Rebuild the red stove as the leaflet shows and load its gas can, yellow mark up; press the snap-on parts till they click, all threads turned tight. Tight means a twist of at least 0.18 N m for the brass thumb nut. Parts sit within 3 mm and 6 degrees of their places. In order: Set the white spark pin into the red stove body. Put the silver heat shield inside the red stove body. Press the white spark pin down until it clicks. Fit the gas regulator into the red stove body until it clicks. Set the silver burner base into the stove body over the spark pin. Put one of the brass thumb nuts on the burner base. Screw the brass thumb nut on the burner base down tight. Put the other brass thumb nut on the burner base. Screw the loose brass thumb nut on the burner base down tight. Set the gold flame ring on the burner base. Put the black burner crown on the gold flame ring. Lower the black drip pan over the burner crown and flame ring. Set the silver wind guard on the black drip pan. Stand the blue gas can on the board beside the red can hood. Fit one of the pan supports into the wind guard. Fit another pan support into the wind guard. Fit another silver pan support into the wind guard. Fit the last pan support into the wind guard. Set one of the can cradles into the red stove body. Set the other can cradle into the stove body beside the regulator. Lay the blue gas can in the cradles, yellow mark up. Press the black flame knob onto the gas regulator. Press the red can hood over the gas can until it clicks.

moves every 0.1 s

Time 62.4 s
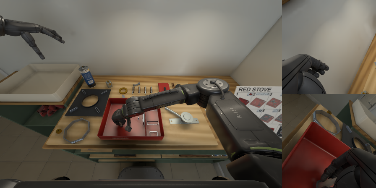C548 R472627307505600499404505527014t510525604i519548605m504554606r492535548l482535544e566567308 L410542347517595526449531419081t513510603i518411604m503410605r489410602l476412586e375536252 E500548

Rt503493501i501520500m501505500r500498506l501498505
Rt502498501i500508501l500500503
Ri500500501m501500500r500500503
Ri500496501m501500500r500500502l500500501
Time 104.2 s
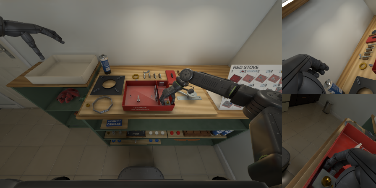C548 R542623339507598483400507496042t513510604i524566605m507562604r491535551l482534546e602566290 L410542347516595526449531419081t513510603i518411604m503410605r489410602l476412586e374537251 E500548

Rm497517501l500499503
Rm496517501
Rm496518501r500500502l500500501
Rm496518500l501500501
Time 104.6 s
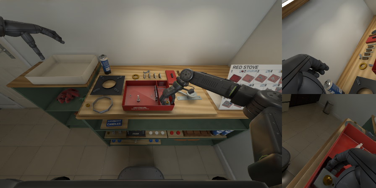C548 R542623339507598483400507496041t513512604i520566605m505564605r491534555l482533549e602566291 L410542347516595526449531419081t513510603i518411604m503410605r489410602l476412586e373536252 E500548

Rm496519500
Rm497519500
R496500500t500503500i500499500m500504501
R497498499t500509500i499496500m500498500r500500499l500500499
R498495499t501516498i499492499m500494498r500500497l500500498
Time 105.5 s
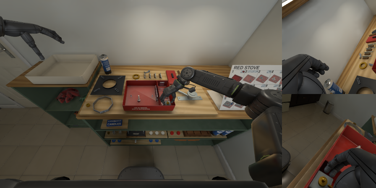C548 R542619338508598483400508496039t513514604i520565605m505565605r492534555l482533550e604564290 L410542347517595526449531419081t513510603i518411604m503410605r489410602l476412586e374537251 E500548

R499484499t500499500m500500501
R499487499m500499500e500492501
R500492499
hold
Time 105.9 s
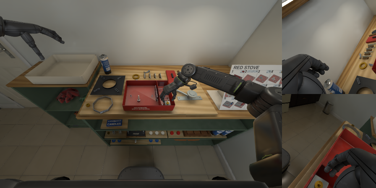C548 R542615338508598483400508496040t513513604i520565606m505566606r491534555l482533550e604562290 L410542347517595526449531419081t513510603i518411604m503410605r489410602l476412586e374536251 E500548

hold
hold
R501501498505499501500t500499501i500501500m500501500
R500502496511499501500
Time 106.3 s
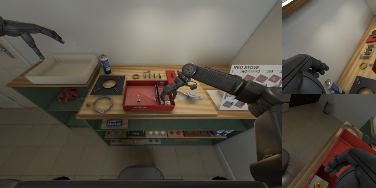C548 R542615338508599486400507496041t513512605i520566606m505566605r491534555l482533550e605562289 L410542347517595526449531419081t513510603i518411604m503410605r489410602l476412586e374536251 E500548

R500503495515498501500t500499500
R500503495516498501500
R501503495516498501500
R501504496515498501500
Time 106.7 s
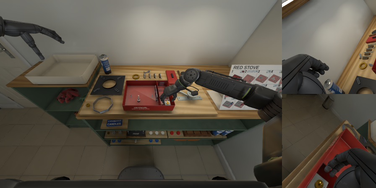C548 R541616338507600502400507495042t513512604i520566606m505566605r491534555l482533550e609562285 L410542347517595526449531419081t513510603i518411604m503410605r489410602l476412586e374537251 E500548

R501508496511499501500
R501512498
R501515499503500500500
R501515500
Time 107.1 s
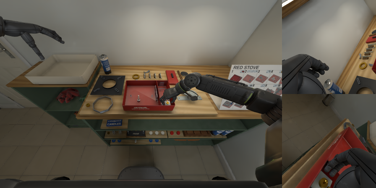C548 R542620338507599512400507495042t513512604i520566606m505566605r491534555l482533550e611563282 L410542347517595526449531419081t513510603i518411604m503410605r489410602l476412586e374536251 E500548

hold
R501506499
Rm500504500
Rm500505500
R499501499m500506501
hold
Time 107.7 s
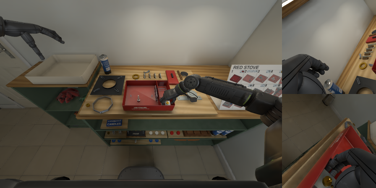C548 R542622338506599513400507495040t513512604i520566606m505563605r491534555l482533550e611565282 L410542347516595526449531419081t513510603i518411604m503410605r489410602l476412586e374536251 E500548

Rt500505500i500495500m500497501
hold
Rt500505500i500494500m500496500
Rt500501500i500494500m500502500
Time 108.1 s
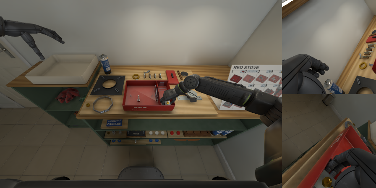C548 R542622338507599513400507495034t513514604i520562606m505560605r491534555l482533550e611565282 L410542347517595526449531419081t513510603i518411604m503410605r489410602l476412586e374536251 E500548

Rt500499500i500496500
Rt501511498i500495498m500495498r500500499
Rt502523494i499490497m500490497r500500497l501500498
Rt503532490i498486496m500486495
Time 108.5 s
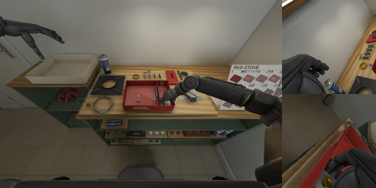C548 R542623338507599513400507495031t513516604i520560605m505559605r492534554l482533549e611565282 L410542347516595526449531419081t513510603i518411604m503410605r489410602l476412586e374536251 E500548

hold
Ri498485496m499486495r500500498l501500498
Rr500500498
Rr500500498l500500498
hold
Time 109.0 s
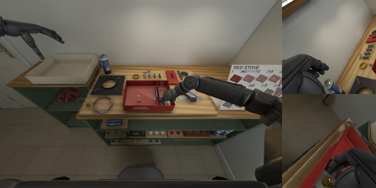C548 R542623338507599513400508495030t513517604i519560605m504559605r492534551l483533546e611565282 L410542347516595526449531419081t513510603i518411604m503410605r489410602l476412586e374536251 E500548

Rr500500498l500500498
hold
R500497500499500500500
R500496500497501500500t502529490r500501498l500501499
R500495501494502500500
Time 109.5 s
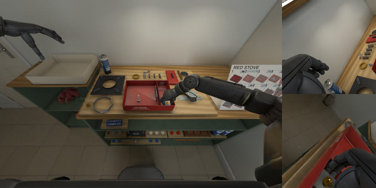C548 R542622338507599511400508495030t513517604i519560605m504559605r492534549l482533544e611565283 L410542347516595526449531419081t513510603i518411604m503410605r489410602l476412586e374536251 E500548

R500497501492502500500
R500498501491502500500e492498509
R500498502491503500500
R500498502491503500500r500501499l500501499
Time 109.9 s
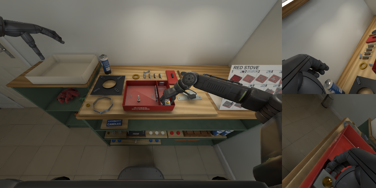C548 R542622338507600501400507497030t513517604i519560605m504559605r492534548l482534544e608564285 L410542347516595526449531419081t513510603i518411604m503410605r489410602l476412586e374537251 E500548

R500499501491503500500
R500498500
hold
hold
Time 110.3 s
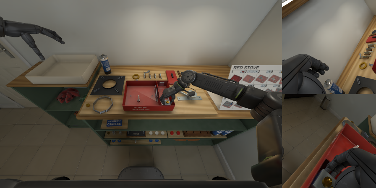C548 R541622338507599493400507499030t513517604i519560605m504559605r492535547l482535543e607565287 L410543347516595526449531419081t513510603i518411604m503410605r489410602l476412586e374537251 E500548

hold
hold
R501501499501499500500
R501503499502497500500
R501505499
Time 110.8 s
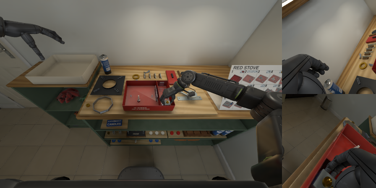C548 R542622339507600494400507497030t513517604i519560605m504559605r492535547l482535543e607565287 L410543347517595526449531419081t513510603i518411604m503410605r489410602l476412586e374537251 E500548

R501505499t501529491r499501499
R501504499
hold
hold
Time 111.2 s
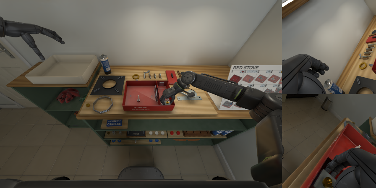C548 R542623339506600495400506497030t511517604i519560605m504559605r491536547l482535543e606566287 L410543347516595526449531419081t513510603i518411604m503410605r489410602l476412586e374537251 E500548

hold
Rt501515497i500492499m500493498
R501501499t500501500i500501500m500501500
Rt500499500
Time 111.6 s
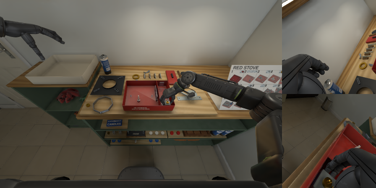C548 R542623339506600495400506497033t511515605i519561605m505559605r491536547l482535543e607566287 L410543347516595526449531419081t513510603i518411604m503410605r489410602l476412586e374537251 E500548

Rt500499500i500502500m500502500
R501501498t500499500i500502500m500503500
Rt500498500i500503500m500504500
Rm500505500
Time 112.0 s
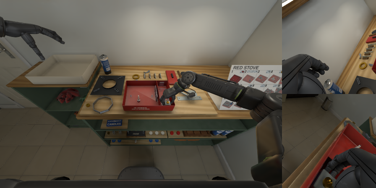C548 R542623339507600495400506497036t511513605i519563605m505561604r491536547l482535543e607566287 L410543347516595526449531419081t513510603i518411604m503410605r489410602l476412586e374537251 E500548

Ri500501500
Rm500505501
R499498499
R499494499m500505501
R499491499500500500500m500505501
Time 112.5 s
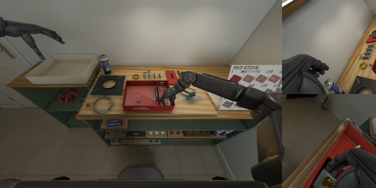C548 R542623339507600495400507497039t511512605i519564605m504563605r491536547l482535543e607565287 L410543347516595526449531419081t513510603i518411604m503410605r489410602l476412586e374537251 E500548

R499490498502501502500m499505501
R499492498503502503500
R500494498505503504500
R501496499504502504500m501498500r500500501l500500501
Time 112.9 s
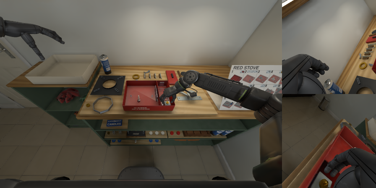C548 R542620339503600498400503500041t511512605i519564605m504567606r491536547l482535543e609565285 L410543347517595526449531419081t513510603i518411604m503410605r489410602l476412586e374537251 E500548

Rt501501500r500498505l501498502
Rt501502500r500499504l501499504
Rr501498504l500499503
Rr500499504l500500502
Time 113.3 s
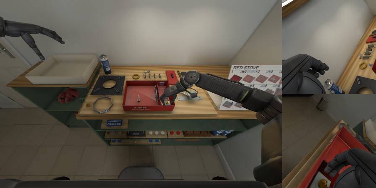C548 R542620339502600500400502500038t512513605i519564605m505565606r492534551l482533546e609565284 L410543347517595526449531419081t513510603i518411604m503410605r489410602l476412586e374537251 E500548

Ri501500500r500499504l500500501
Rt500503500i501497500m501497500l501500503
Rt500508500i500492500m501491500
Rt500504500i500497500m500496500
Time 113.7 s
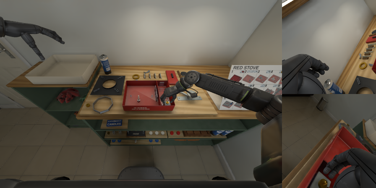C548 R542620339502600500400502500029t512518605i520560606m506560606r491533555l482533549e609565284 L410543347516595526449531419081t513510603i518411604m503410605r489410602l476412586e374537251 E500548

Rt501509498i499496499m500495498
Rt500501500i500497500m500497500
Rt500503500i500495500m500495500
Rt500502501
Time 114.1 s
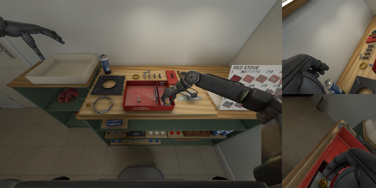C548 R542620339502600500400502500021t513521604i520556605m505555605r491533555l482533549e609565284 L410543347516595526449531419081t513510603i518411604m503410605r489410602l476412586e374537251 E500548

Rt500503500i500497500
Rt501508498i500496499m500496498
Rt502518494i499490497m499490496r500500498l500500498
Rt500502500i500499500m500498500r500501500l500500501
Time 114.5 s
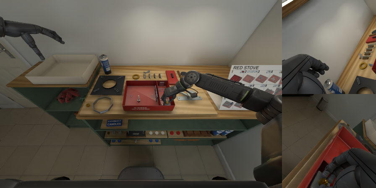C548 R542620339502600500400502500007t513530602i520551604m505549603r491533554l482533549e609565284 L410543347516595526449531419081t513510603i518411604m503410605r489410602l476412586e374537251 E500548

Rt500502499i500498499m500499500r500501499l500500499
Rt500499501r500501498l500500499
Rt500502500i500498500m500499500
Rt499493502i500504501m500504501r500500501l500500501
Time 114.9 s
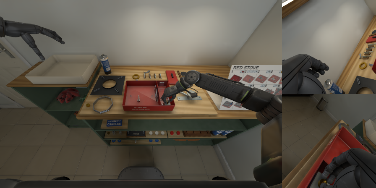C548 R542619339502600500400502500006t513531603i520549604m505549604r492534553l482533548e609565284 L410543347517595526449531419081t513510603i518411604m503410605r489410602l476412586e374537251 E500548

Rt499492502
Rt499491503i500504501m500504501
Rt500492502r500500501
Rt500498500
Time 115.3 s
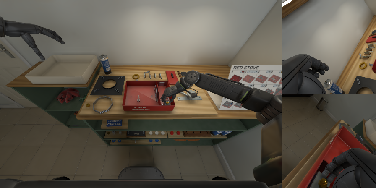C548 R542620339502600500400502500019t512522605i520554605m505553605r492534555l482533549e609565284 L410543347516595526449531419081t513510603i518411604m503410605r489410602l476412586e374537251 E500548

R500500498t501502499
R500502498
R500505499
R501507499
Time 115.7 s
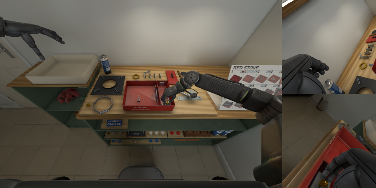C548 R541620339501600500400501500017t513524604i520553605m505553605r492534555l482533549e609565284 L410543347517595526449531419081t513510603i518411604m503410605r489410602l476412586e374537251 E500548

R501509499t500501500
R501512499
R501514499t500502500
R502516500
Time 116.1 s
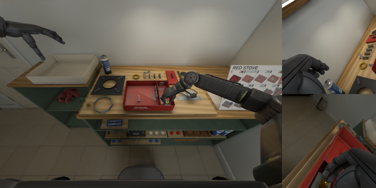C548 R542621340502600500400502500017t512523604i519552605m505553605r492534555l482533549e609566285 L410543347517595526449531420081t513510603i518411604m503410605r489410602l476412586e374537252 E500548

R502518500t500503500
Rt500504500i501502501
hold
Rt500505500m501502501
Ri501503501
hold
Rt500506499
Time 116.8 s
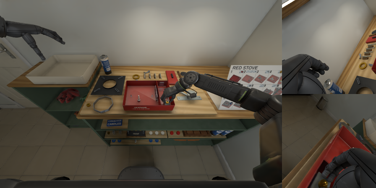C547 R542621340502600500400502500017t513523605i520553605m506553605r492534555l482533549e609566286 L410543348517595526449531420081t513510603i518411604m503410605r489410602l476412586e375537253 E500548

Rt500506500
Ri501503502
R501514499m500502502e500502500
R501509499t499506499
R501503499i501504501m499502501
R502498499
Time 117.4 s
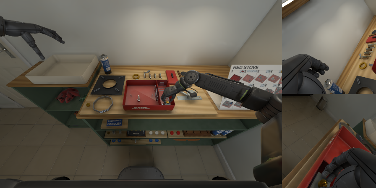C548 R542619340502600500400502500016t513524605i520552606m506553606r492534555l482533549e609564285 L410542348517595526449531419081t513510603i518411604m503410605r489410602l476412586e375536252 E500548

R501497498i501505501
Rt500505499
Rt500504499i500501500
Rt500503499i499498499m500499499
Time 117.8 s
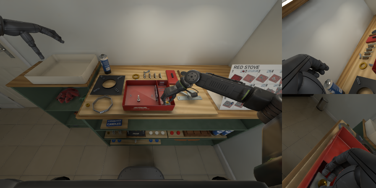C548 R541619339502600500400502500016t512527605i521557607m505555606r492534555l482533549e609564284 L410542347516595526449531419081t513510603i518411604m503410605r489410602l476412586e374536251 E500548

Ri499497499
Rt501501499
R501497499t501497500i500501500m500502500 L501499499
R501489499t501490500i500507500m500507500
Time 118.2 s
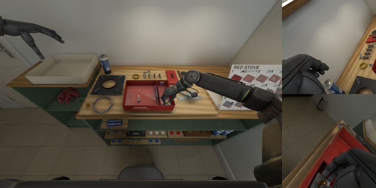C548 R541619339502600500400502500014t512528604i520554606m505555605r492534555l482533549e610564284 L410542347516595526449531419081t513510603i518411604m503410605r489410602l476412586e374536251 E500548

R501481499500502500500t501483500i500513500m500513500
R505479501500507500500t500480501i500517500m500516500
R510482504500515500500t500479501i500518500m500518500
R518489507500525500500t500480500i500518500m500518500
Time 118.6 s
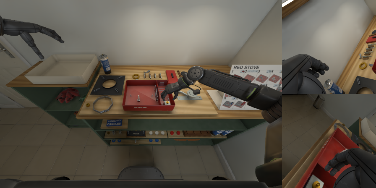C548 R543612339502600500400502507051t513508605i520572606m505571605r492534555l482533549e611561283 L410542347517595526449531419081t513510603i518411604m503410605r489410602l476412586e374536251 E500548

R523495509500534500500t500483499i500515499m500517500
R527499511501538500500i500510499
R527500511501540501500e514491481
R527500512501541501500e512493482
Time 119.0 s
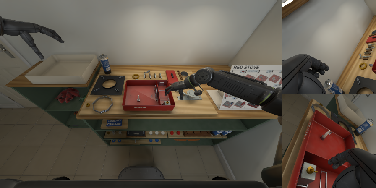C548 R551611343502600499412502548081t513491604i520587605m505588606r492534555l482533549e616559276 L410542347517595526449531419081t513510603i518411604m503410605r489410602l476412586e374536251 E500548

R527500511501541501500e509493486
R527500512501541500500
R527500511500541500500
R527500512500541500500
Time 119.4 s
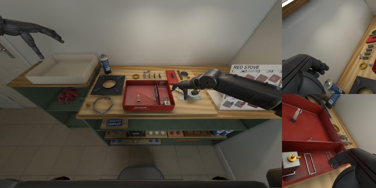C548 R560612347501600499445501583081t513491604i520587605m505588605r492534555l482533549e619557271 L410542347516595526449531419081t513510603i518411604m503410605r489410602l476412586e374536251 E500548

R527500512501541500500
R527500512501541500500
R527500511501541500500
R527500511501541500500
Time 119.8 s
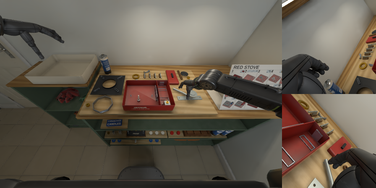C548 R570612352500600499490501599081t513491604i520587605m505588605r492534555l482533549e620558270 L410542347516595526449531419081t513510603i518411604m503410605r489410602l476412586e374536251 E500548

R527500512501541500500
R527500512500542499500e490499517
R527500512500542499500
R527500512500541499500e487495520
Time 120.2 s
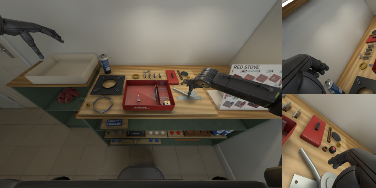C548 R579611356500600500538501592081t513491604i520587605m505588605r492534555l482533549e617557275 L410541347516595526449531419081t513510603i518411604m503410605r489410602l476412586e374536251 E500548

R526500511500541500500e485488523
R525502510500541500500e481482525 Le500499500
R523504509500538499500e479477526 Le500501501
R518509507500528499500e480480523
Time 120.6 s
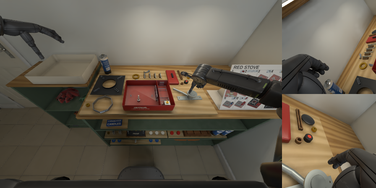C548 R588613360499600500576501565081t513491604i520587605m505588605r492534555l482533549e612553282 L410542347516595526449531419081t513510603i518411604m503410605r489410602l476412586e374536251 E500548

R512513505500517499500e485487516
R507511502e491493509
Re496499504
hold
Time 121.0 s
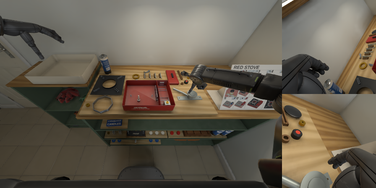C548 R591616362500600500585500553081t513491604i520587605m505588605r492534555l482533549e608549286 L410542347516595526449531419081t513510603i518411604m503410605r489410602l476412586e374537251 E500548

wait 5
R500500498
hold
hold
R500499499
hold
hold
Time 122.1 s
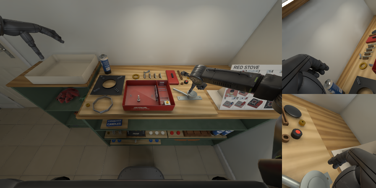C548 R591617361500600500585500553081t513491604i520587605m505588605r492534555l482533549e608550286 L410542347516595526449531419081t513510603i518411604m503410605r489410602l476412586e374537251 E500548

R500508499e496499504
R501518499e494499506
R501524498e493504508
R501524498e494507507
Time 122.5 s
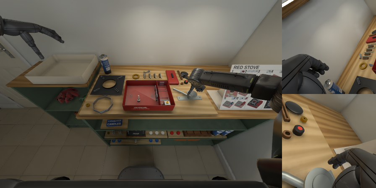C548 R591621361500600500585500553081t513491604i520587605m505588605r492534555l482533549e607550287 L410542347516595526449531419081t513510603i518411604m503410605r489410602l476412586e374537251 E500548

R500516498
R500508499
hold
hold
hold
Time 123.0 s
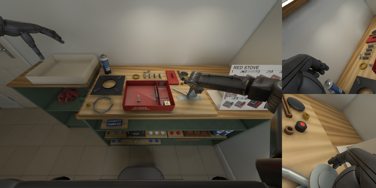C548 R591626361500600500585500553081t513491604i520587605m505588605r492534555l482533549e606552288 L410542347516595526449531419081t513510603i518411604m503410605r489410602l476412586e374537251 E500548

Rt500505501i500497501m500498500
R501499499t500507501i500495501m500496500
Rm500496500
Rt500504500i500497500m500496500
Rt500503500i500498500m500495500
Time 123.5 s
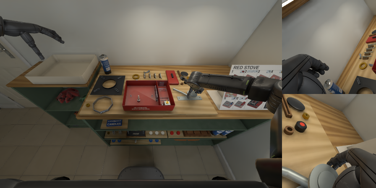C548 R591626361500600500585500553071t513499605i520582606m505583605r492534555l482533549e606551288 L410542347516595526449531419081t513510603i518411604m503410605r489410602l476412586e374537251 E500548

Rt500503500i500497500
Rt500504500m500495500
Ri500498500m500495500
Rt500504500i500498500
Rt500499500m500501500
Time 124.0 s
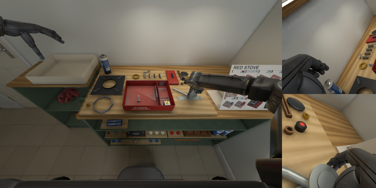C548 R591626361500600500585500553064t513502605i520578606m505578605r492534555l482533549e606551288 L410542347516595526449531419081t513510603i518411604m503410605r489410602l476412586e374537251 E500548

hold
Rt499500500i500502500m501500500
Rt500513500i500497500m500493499r500500499
Rt501525499i499490501m500487499r500500498l501500498
Rt502532496i499485500m500484498
Rm500484498r500500498
Rt501531495i499486500m500483498r500500498l500500498
Rr500500498
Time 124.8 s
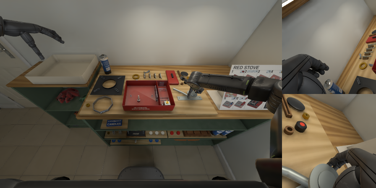C548 R591626361500600500585500553061t513504605i520577606m505578605r492534552l482533547e606551288 L410542347516595526449531419081t513510603i518411604m503410605r489410602l476412586e374537251 E500548

Rr500500498l500500498
Rr500500498l500501498
hold
R500495499r500500498l500501498
R500487499
R500479499
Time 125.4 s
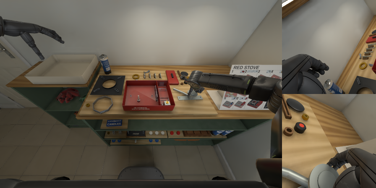C548 R591624361500600500585500553061t513504605i520577606m505578605r492534549l482535544e607551288 L410542347516595526449531419081t513510603i518411604m503410605r489410602l476412586e374537251 E500548

R500474499r500501498l500501499
R500467498e501483497
R500459499e500475496
R500451499e498467495
